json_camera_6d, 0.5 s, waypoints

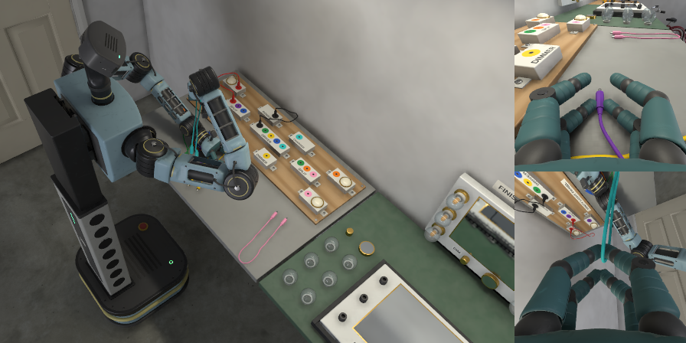R -180 -252 1533, -16 -3 99, -98 9 -16, 0, tips 19 -2 131, 19 7 133, -19 4 132, -19 -5 132. L -108 -31 1887, 72 68 -13, -64 58 -51, 21, tips 19 19 131, 19 -18 131, -19 -12 129, -19 11 129. Base. Camera 1500, 7 -61 -79
{"right": {"position": [-0.180, -0.252, 1.533], "rotation": [0.081, 0.996, 0.039, -0.984, 0.086, -0.156], "gripper": 0.000, "thumb": [0.019, -0.002, 0.131], "index": [0.019, 0.007, 0.133], "middle": [-0.019, 0.004, 0.132], "ring": [-0.019, -0.005, 0.132]}, "left": {"position": [-0.108, -0.031, 1.887], "rotation": [0.270, -0.453, -0.850, -0.635, 0.580, -0.511], "gripper": 0.021, "thumb": [0.019, 0.019, 0.131], "index": [0.019, -0.018, 0.131], "middle": [-0.019, -0.012, 0.129], "ring": [-0.019, 0.011, 0.129]}, "base": [0.000, 0.000, 0.000]}

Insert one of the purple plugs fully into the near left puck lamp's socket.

{"right": {"position": [-0.154, -0.289, 1.473], "rotation": [-0.142, 0.986, 0.085, -0.990, -0.144, 0.015], "gripper": 0.000, "thumb": [0.019, 0.029, 0.107], "index": [0.019, -0.039, 0.090], "middle": [-0.019, -0.040, 0.090], "ring": [-0.019, 0.040, 0.091]}, "left": {"position": [-0.108, -0.032, 1.886], "rotation": [0.270, -0.453, -0.850, -0.635, 0.580, -0.510], "gripper": 0.022, "thumb": [0.019, 0.019, 0.131], "index": [0.019, -0.019, 0.131], "middle": [-0.019, 0.005, 0.122], "ring": [-0.019, -0.005, 0.121]}, "base": [0.000, 0.000, 0.000]}
